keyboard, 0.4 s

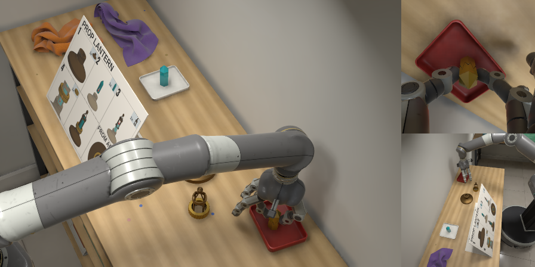R 247 1354 864, 0 100 0, -91 0 41, 21, tips 0 -24 175, 30 94 176, 0 20 178, -30 94 177. Camera 1414, 3 77 64, 100 -4 0

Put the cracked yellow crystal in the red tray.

> z4 thumb 0 -12 3 middle 0 16 6
